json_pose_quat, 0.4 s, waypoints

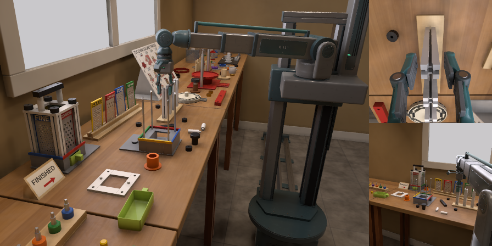R 321 -637 139, 0 0 -100, 3 -100 0, 37. Base. Camera 1564 -239 508, -90 -22 -37, -24 97 2
{"arm": {"position": [0.321, -0.637, 0.139], "rotation": [0.001, -1.000, -0.014, 0.001], "gripper": 0.037}, "base": [0.000, 0.000, 0.000]}

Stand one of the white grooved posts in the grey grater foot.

{"arm": {"position": [0.321, -0.637, 0.138], "gripper": 0.013}}
